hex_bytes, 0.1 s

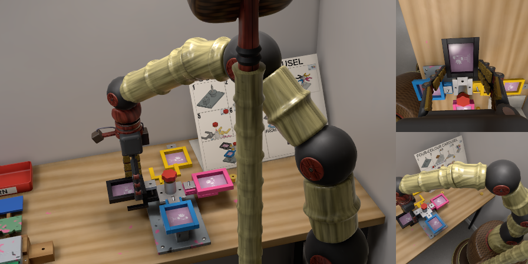R -214 945 1224, -1 100 0, -23 0 97, 84. Camera 1059, -3 54 84, 100 5 0

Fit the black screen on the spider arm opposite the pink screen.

8007FE8218008008006DC
